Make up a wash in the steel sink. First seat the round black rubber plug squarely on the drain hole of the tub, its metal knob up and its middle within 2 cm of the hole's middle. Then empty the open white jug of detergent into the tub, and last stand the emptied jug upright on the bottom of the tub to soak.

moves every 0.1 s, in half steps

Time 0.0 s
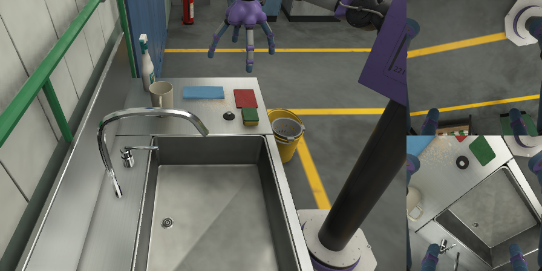C543 R532619491500600500514500401195t500390679i609500679m500609679r391500679 L651619310500600500442500581196t500610679i610500679m500390679r390500679

Rt500501500i499500500m500499500r501500500
R498504498498498500500t500512500i488500500m500488500r512500500
R494510496498496498500
R492516492494494496500t500510499i489500499m500489499r511500499
R487522489492490494500t500506499i490500499m500490499r510500499
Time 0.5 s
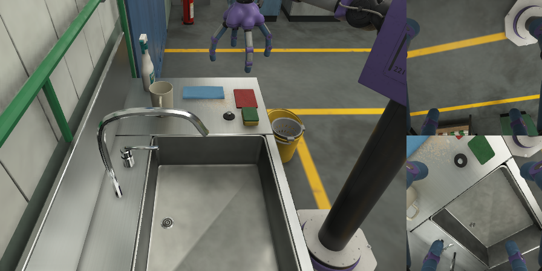C543 R531622490502600497518497402173t500403679i596500679m500596679r404500679 L651619310500600500442500581196t500610679i610500679m500390679r390500679

R485530485490488492500t500505500i489500500m500489500r511500500
R483534483488488493500t500506500i488500500m500488500r512500500
R483538481486486493500t500507500i487500500m500487500r513500500
R483540481484484491500t500508500i488500500m500488500r512500500
R481542481482484491500t500508500i488500500m500488500r512500500
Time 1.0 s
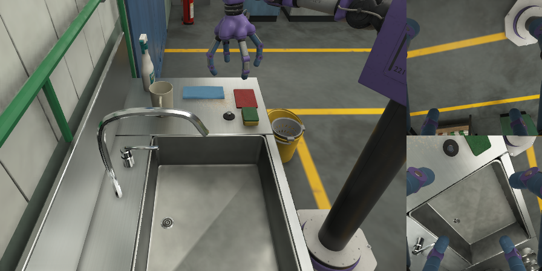C543 R527632485512598486530483406144t500414679i577500679m500577679r423500679 L651619310500600500442500581196t500610679i610500679m500390679r390500679

R481544483482484493500t500509500i488500500m500488500r512500500
R481546483482484495500t500509500i488500500m500488500r512500500
R481546485480482495500t500510500i488500500m500488500r512500500
R482544491480482495500t500510500i488500500m500488500r512500500
R486544495480482495500t500512500i488500500m500488500r512500500
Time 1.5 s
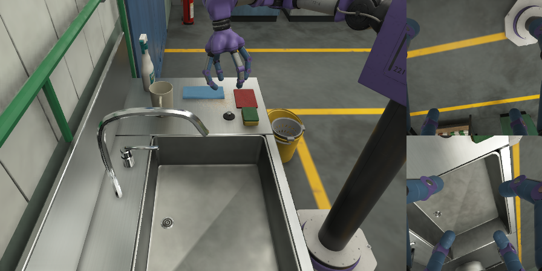C543 R523644481521594472543466417111t500429679i560500679m500560679r440500679 L651619310500600500442500581196t500610679i610500679m500390679r390500679

R488544497482482497500t500512500i488500500m500488500r512500500
R486544501482480499500t500512500i488500500m500488500r512500500
R486542505482480499500t500512500i488500500m500488500r512500500
R488540509484478499500t500512500i488500500m500488500r512500500
R491538512484478499500t500512500i488500500m500488500r512500500
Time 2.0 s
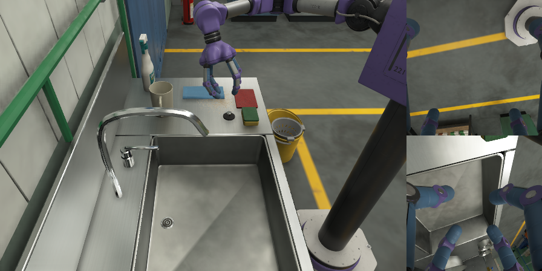C543 R520655482530588462557452433074t500449679i542500679m500542679r458500679 L651619310500600500442500581196t500610679i610500679m500390679r390500679

R493538514484478501500t500512500i488500500m500488500r512500500
R495536518486478501500t500512500i495500500m500495500r505500500
R497534520488478501500t500512500i495500500m500495500r505500500
R497532522488476503500t500502500i498500499m500498499r502500499
R497532524488476503500t500507497i484500494m500484494r516500494
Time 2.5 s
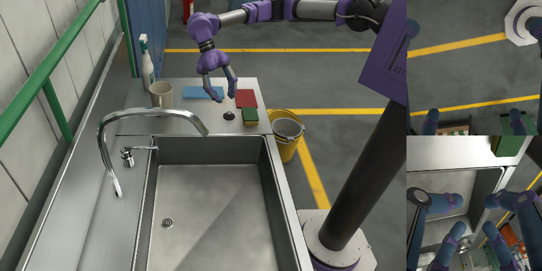C543 R519664487537583458570445454050t500463679i532500679m500532679r468500679 L651619310500600500442500581196t500610679i610500679m500390679r390500679

R497530524486476503500t500505500i499500500m500499500r501500500
R497530526486476505500t500512496i487500494m500487494r513500494
R501530528488478505500t500520491i476500486m500476486r524500486
R501530528488478503500t500499501i505500502m500505502r495500502
R499530528488478505500i514500507m500514507r486500507
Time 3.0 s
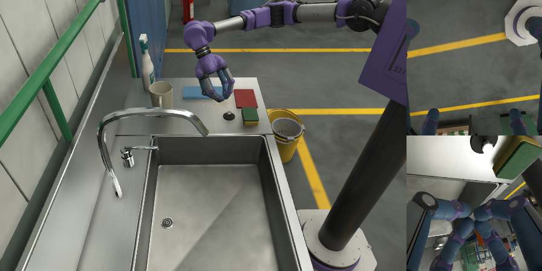C543 R519672494544578456579443477022t500476675i518500673m500518673r482500673 L651619310500600500442500581196t500610679i610500679m500390679r390500679

R501528528488476505500
R503526530490478504500
R501526528490478504500
R503524528490478504500
R503524526490480504500
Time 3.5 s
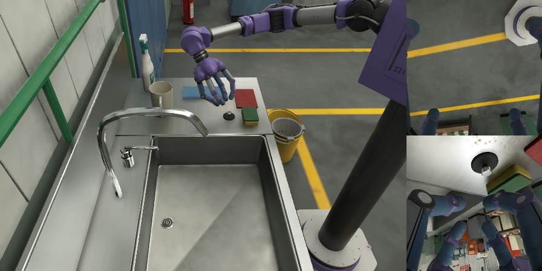C543 R520678502549576458584445499043t500469678i531500679m500531679r469500679 L651619310500600500442500581196t500610679i610500679m500390679r390500679

R503524526490482504500
R503522524490482504500
R503520524490482504500
R503518522492484504500
R503518520494486504500
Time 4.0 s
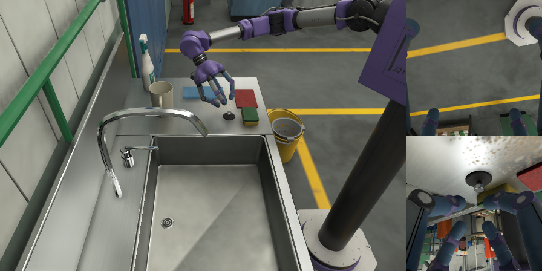C543 R521684508553574459585450517043t500469678i531500679m500531679r469500679 L651619310500600500442500581196t500610679i610500679m500390679r390500679

R503516518494486504500
R503512514494488504500
R501510512496492502500
R500506508498496502500
hold
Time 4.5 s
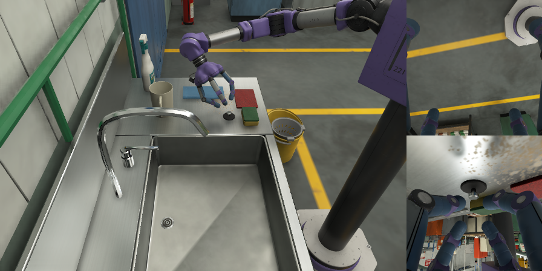C543 R521687511554574460584453526043t500469678i531500679m500531679r469500679 L651619310500600500442500581196t500610679i610500679m500390679r390500679

hold
R500500500
hold
R502502498
R510510492
R521520483
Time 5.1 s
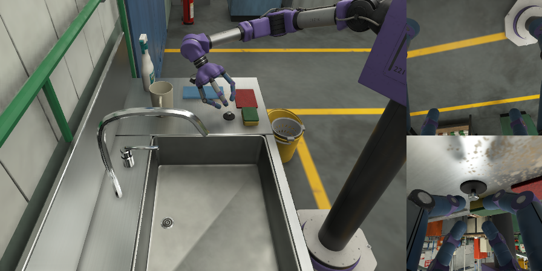C543 R523688510554574460584453526043t500469678i531500679m500531679r469500679 L651619310500600500442500581196t500610679i610500679m500390679r390500679

R527528477
R529530475
R523526481
R515522487
R512518491
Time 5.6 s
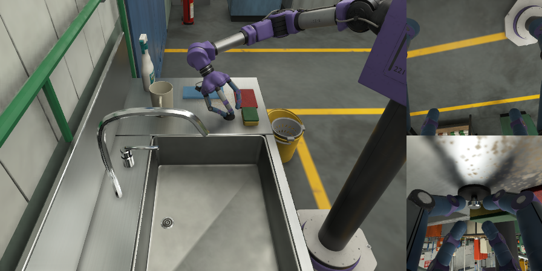C543 R529695505554574460584453525043t500469678i531500679m500531679r469500679 L651619310500600500442500581196t500610679i610500679m500390679r390500679

R510514494
R506508496
Rt500499501
Rt500498501
hold
Rt500498502i500499500m500498500r502500500
R500500500t500508501i495499500m500495500r505500500
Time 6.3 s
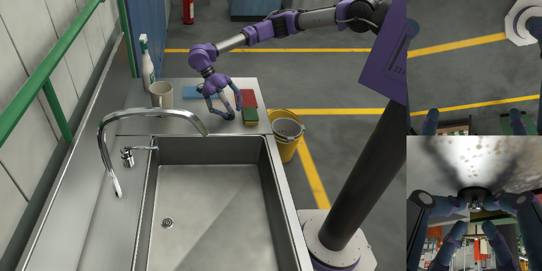C543 R529696504553575460585453525041t500471678i531501679m500531679r469500679 L651619310500600500442500581196t500610679i610500679m500390679r390500679

R500496500t500505501
R502496500t500505500i495500500m500494500r506500500
Rt500501500i499500500m500494500r506500500
Rt500502499i497500499m500498499r502500499
Rt500505498i493499497m500495497r505500497
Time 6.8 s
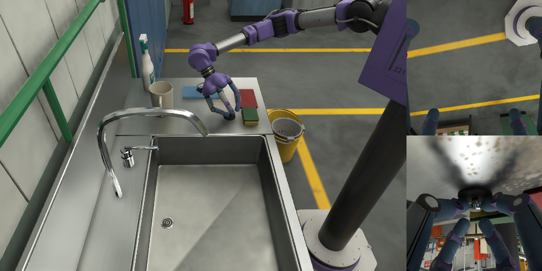C543 R530695504554574460584453525028t500476679i527501679m500524679r476500679 L651619310500600500442500581196t500610679i610500679m500390679r390500679

Rt500507496i490499495m500494495r506500495
Rt500506497
Rm500496498r504500498
Ri493496497
Ri493495497
R500496500
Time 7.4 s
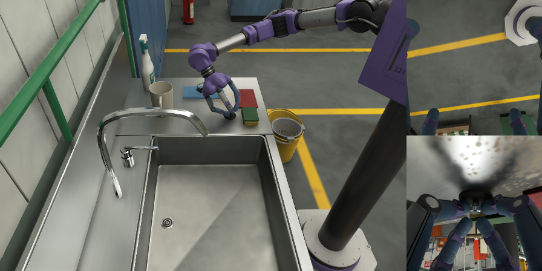C543 R530695504554574460584453525019t500478678i524503678m500517675r483500675 L651619310500600500442500581196t500610679i610500679m500390679r390500679

R500488500
R498480498498500500500
R494468492494504500500
R487460485488508501500
R483462477482512499500
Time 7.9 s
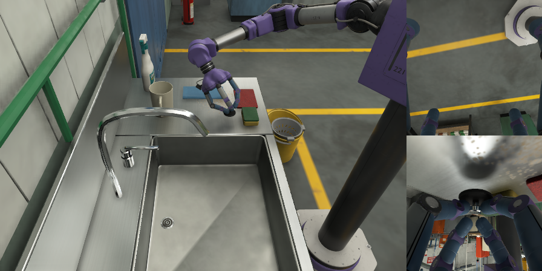C543 R528689502552573456585454525019t500478678i524503678m500517674r483500674 L651619310500600500442500581196t500610679i610500679m500390679r390500679

R481470471478516499500t500505498i493494497
R476476465474520501500
R472480461472522501500
R472486457470524501500
R472488455468526502500
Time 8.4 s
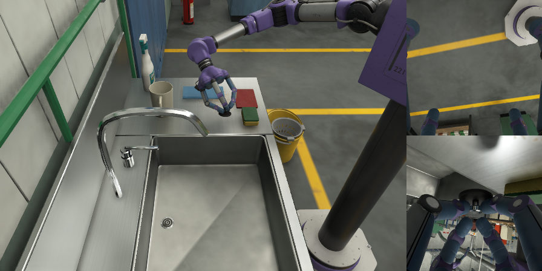C543 R522682492543560432589459520019t500478678i525502678m500517674r483500674 L651619310500600500442500581196t500610679i610500679m500390679r390500679

R472488453470526503500
R470488451470528503500
R472488451470528503500
R474486451472530503500
R476484449474530505500
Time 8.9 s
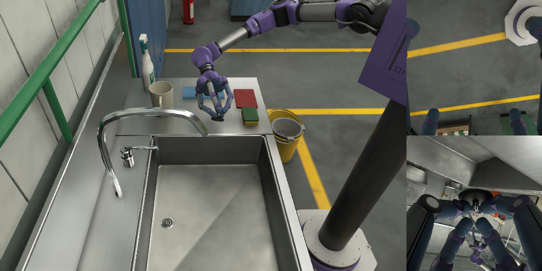C543 R514678479523540411594466508019t500478678i525502678m500517674r483500674 L651619310500600500442500581196t500610679i610500679m500390679r390500679

R476484449474532505500
R478482449476532503500
R478482449478534503500
R478482449480536503500
R480484449482536501500
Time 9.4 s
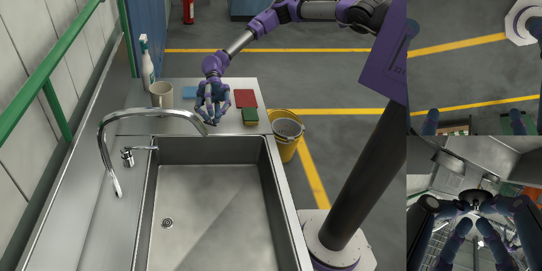C543 R507672465495521402594468488019t500478678i525502678m500517674r483500674 L651619310500600500442500581196t500610679i610500679m500390679r390500679

R482484451484538499500
R482486453486538497500
R484490455490538494500
R484492455492538492500
R486494455494538490500
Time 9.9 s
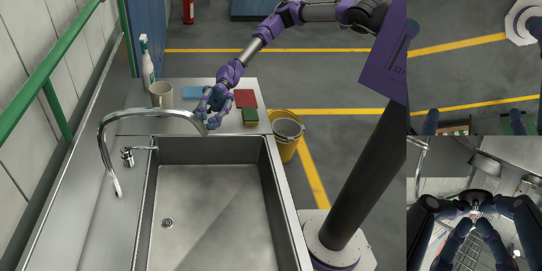C543 R501668453464511407584462462019t500478678i525502678m500517674r483500674 L651619310500600500442500581196t500610679i610500679m500390679r390500679

R486496455495538488500
R486502457497538486500
R484504459499536484500
R484510461499536484500
R482516461499534484500
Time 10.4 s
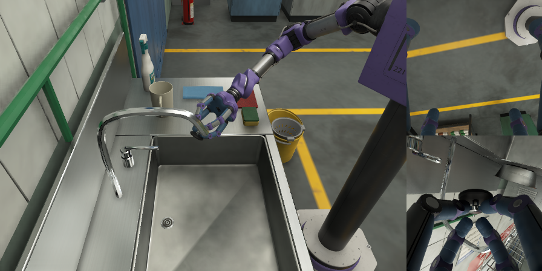C543 R496669443437516424562451439019t500478678i525502678m500517674r483500674 L651619310500600500442500581196t500610679i610500679m500390679r390500679

R482524461501532482500
R480534461503530480500
R480544461505526478500
R478554457507522478500
R474560455507518476500
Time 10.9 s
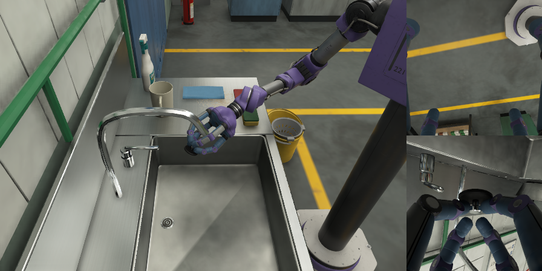C543 R490679434425530442536444425019t500478678i525502678m500517674r483500674 L651619310500600500442500581196t500610679i610500679m500390679r390500679

R472564451507514476500
R472568449509512476500
R472572449509510476500
R472572449509508476500
R472574449509506476500
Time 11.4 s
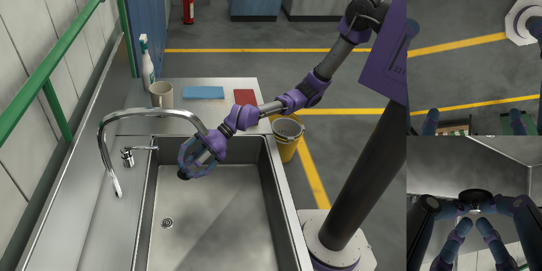C543 R483699421428550452515444419019t500478678i525502678m500517674r483500674 L651619310500600500442500581196t500610679i610500679m500390679r390500679

R472572449509506478500
R472570451509506480500
R474566457509504480500
R474560461509504480500
R478554465509504482500
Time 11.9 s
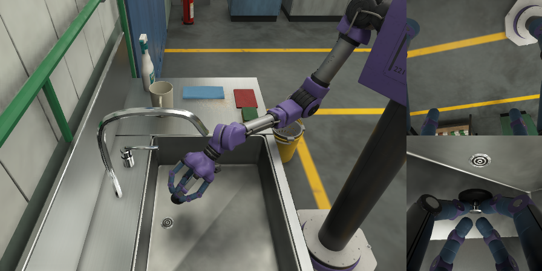C543 R475718409438567459502449414019t500478678i525502678m500517674r483500674 L651619310500600500442500581196t500610679i610500679m500390679r390500679

R482548469507502484500
R487540477505502488500
R489528483504502492500
R496514490
hold
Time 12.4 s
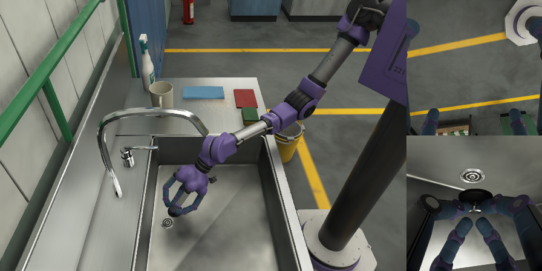C543 R472727403444574463496452412019t500478678i525502678m500517674r483500674 L651620310500600500442500581196t500610679i610500679m500390679r390500679

hold
hold
R498502500500500498500
R490512496
R478522491
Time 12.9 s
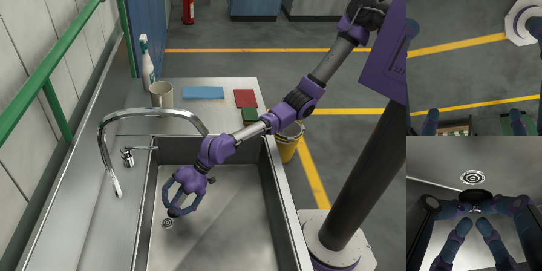C543 R471729402445575463495453412019t500478678i525502678m500517674r483500674 L651619310500600500442500581196t500610679i610500679m500390679r390500679

R469532485
R465538486
R473534489
R486524495
R496518498
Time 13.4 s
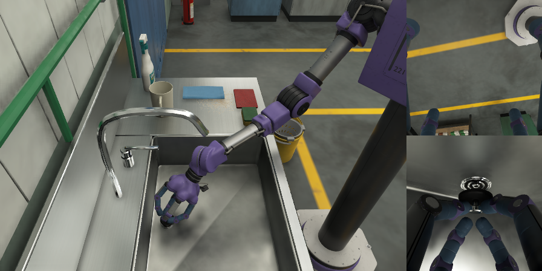C543 R464737400445574463495453412019t500478678i525502678m500517674r483500674 L651619310500600500442500581196t500610679i610500679m500390679r390500679

R498514498
hold
R500502500
hold
R500500500
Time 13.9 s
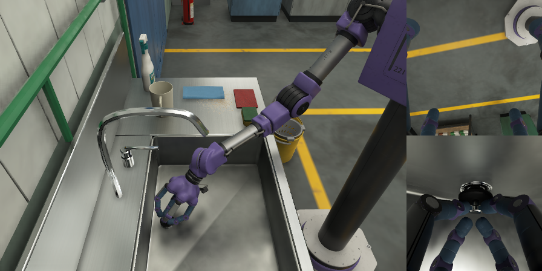C543 R464738399444574463495453412019t500478678i525502678m500517674r483500674 L651619310500600500442500581196t500610679i610500679m500390679r390500679

hold
Rt500502499i496497498
Rt500501500i499500500
R500498500t500498500i502500500m500502500r498500500
R500496500t500496500i504500500m500505500r495500500
R500494500t500492500i506498500m500508502r492500502
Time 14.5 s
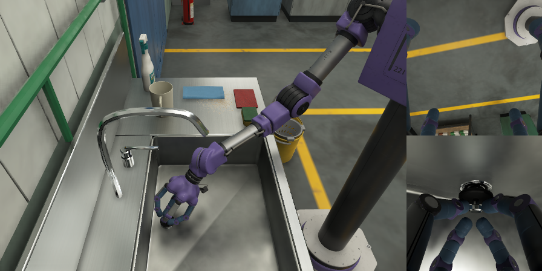C543 R464738399444574463495453412023t500476678i527503678m500518674r482500674 L651619310500600500442500581196t500610679i610500679m500390679r390500679

R500494500t500492500i506498500m500509503r491500503
R500496500t500495500i502498500m500508503r492500503
Rm500506502r494500502
R502498502i499499501m500504502r496500502
R508500504m500503501r497500501
